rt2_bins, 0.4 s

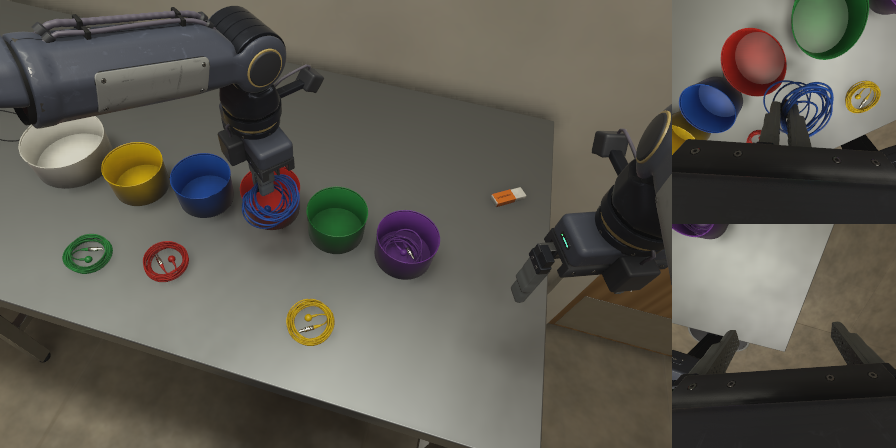R 463 -347 202, 0 0 -100, 38 -92 0, 109. L 538 63 145, 1 1 -100, -64 -77 -1, 8. Camera 151 -139 679, 54 13 -83, 28 -96 4

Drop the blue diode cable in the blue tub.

0 128 128 128 128 128 128 1 154 195 128 127 130 128 242
